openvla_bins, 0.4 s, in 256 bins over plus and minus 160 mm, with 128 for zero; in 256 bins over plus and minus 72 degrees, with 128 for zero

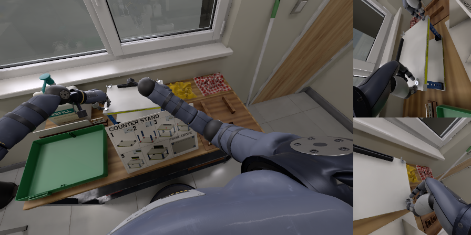R -82 -94 723, 0 54 84, 42 -76 49, 5, tips 16 33 124, 15 62 125, 6 44 74, -10 40 66, -21 39 59. L -378 -55 697, -15 41 90, -71 59 -39, 6, tips 13 -32 124, 15 -62 126, 6 -44 74, -10 -40 66, -21 -39 59. Base. Head -20 57. Camera 773, 0 -55 -84

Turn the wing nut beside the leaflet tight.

128 123 122 128 92 72 16 126 127 128 128 128 128 128 128 128 128 128 128 128 128 128 128 123 122 123 101 66 16 129 128 128 128 128 128 128 128 128 128 128 128 128 128 128 128 128 128 128 128
